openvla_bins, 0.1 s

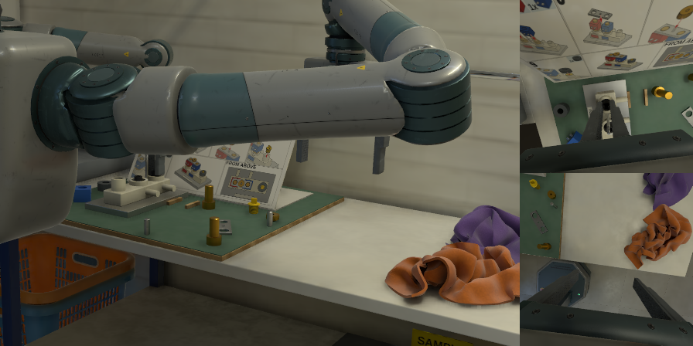R 132 -21 1328, -4 97 23, 86 15 -49, 128. L -241 -10 1833, -4 97 22, 87 14 -48, 17. Base. Camera 495, 4 -97 -23

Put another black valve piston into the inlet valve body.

128 128 128 128 128 128 255 128 128 128 128 128 128 1 128 128 128
